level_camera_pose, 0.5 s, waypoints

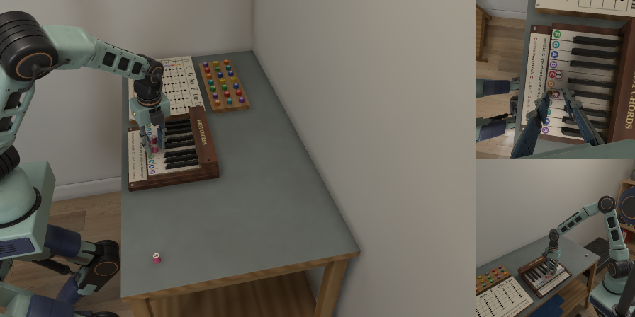R -264 773 952, -9 99 14, 83 0 56, 33. Base. Camera 839, -1 66 75, 100 1 0
R434693488491599514583500556033 B500500500

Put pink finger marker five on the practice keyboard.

R436686476491599513583500556033 B500501500
